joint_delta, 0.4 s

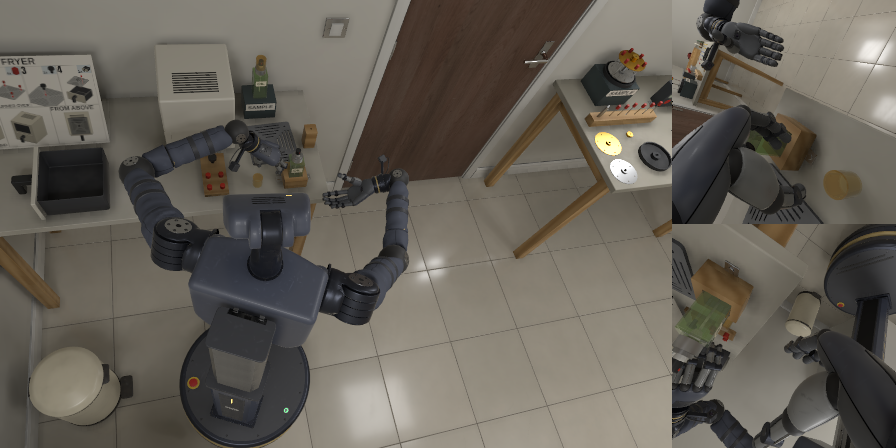R joints 47 22 -31 53 105 -105 91, 540 -100 990, -35 90 28, -20 22 -95, 96, tips 15 -12 123, 21 106 124, 4 106 125, -13 107 122, -28 104 102. L joints 59 44 -64 97 84 -59 -48, 555 129 960, 26 2 -97, -6 100 1, 51, tips 15 -14 124, 24 -80 125, 7 -80 125, -10 -40 66, -22 -39 60. Torso joints 751. Base. Camera -372 -77 2351, 49 -4 -87, 24 -95 18

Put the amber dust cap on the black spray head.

R500500500498500500499500t500500500i500500500r500500500 L421573494579397600575501t500500500i500500500m500500500r500500500l500500500 B500500500
